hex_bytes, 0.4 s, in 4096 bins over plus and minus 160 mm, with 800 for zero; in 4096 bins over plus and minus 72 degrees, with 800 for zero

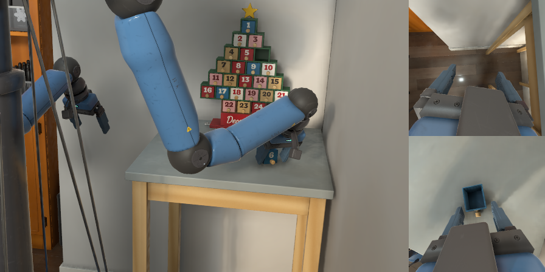R 203 477 1362, -20 82 54, 94 0 35, 65. L -336 471 1578, 19 87 46, 92 0 -38, 94. Base. Camera 1259, 1 30 95, 100 -4 0

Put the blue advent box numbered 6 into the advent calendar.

800800800800800800A74800800800800800800000800800800
